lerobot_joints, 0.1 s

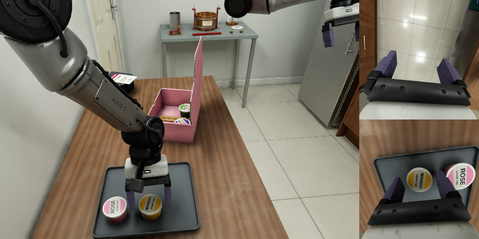R joints -21 53 -60 88 -16 -48 142, 62 -429 902, 18 -30 -94, -85 -53 0, 75. L joints 1 11 -4 108 27 -86 127, 451 219 1140, 33 -30 -89, -86 -49 -15, 94. Torso joints 733. Base. Camera 284 -740 1401, -34 74 -58, 92 40 -1
{"right_j1.pos": -20.8, "right_j2.pos": 52.6, "right_j3.pos": -59.9, "right_j4.pos": 88.4, "right_j5.pos": -16.0, "right_j6.pos": -48.0, "right_j7.pos": 142.2, "right_grip.pos": 79, "left_j1.pos": 0.8, "left_j2.pos": 11.1, "left_j3.pos": -3.5, "left_j4.pos": 108.1, "left_j5.pos": 26.8, "left_j6.pos": -85.8, "left_j7.pos": 126.5, "left_grip.pos": 100, "t1.pos": 732.9, "forward.pos": 0.0, "left.pos": 0.0, "turn_left.pos": 0.0}

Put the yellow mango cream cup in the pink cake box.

{"right_j1.pos": -19.7, "right_j2.pos": 51.5, "right_j3.pos": -60.0, "right_j4.pos": 85.2, "right_j5.pos": -14.4, "right_j6.pos": -44.6, "right_j7.pos": 141.1, "right_grip.pos": 79, "left_j1.pos": 0.8, "left_j2.pos": 11.1, "left_j3.pos": -3.5, "left_j4.pos": 108.1, "left_j5.pos": 26.8, "left_j6.pos": -85.8, "left_j7.pos": 126.5, "left_grip.pos": 100, "t1.pos": 733.0, "forward.pos": 0.0, "left.pos": 0.0, "turn_left.pos": 0.0}
